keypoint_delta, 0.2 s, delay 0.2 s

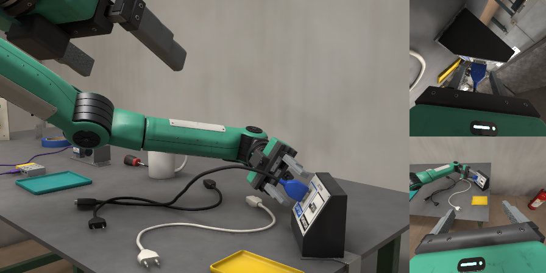R -79 9 468, 49 51 71, 84 -7 -53, 110. L 171 262 881, 31 21 -93, 50 -87 -3, 56. Camera 358, 0 18 98, 100 0 0

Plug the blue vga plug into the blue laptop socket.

R499500500501500500501499500 L489487534502496500497504500
